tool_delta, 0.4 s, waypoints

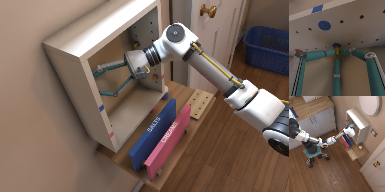R -222 435 471, -93 23 -27, -35 -72 60, 15, tips 0 -11 199, 10 7 199, -16 9 200. Base. Camera 759, -7 72 69, 99 10 0

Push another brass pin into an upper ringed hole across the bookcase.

R505496507497501502485t500505499i494492497m500500500 B500500500
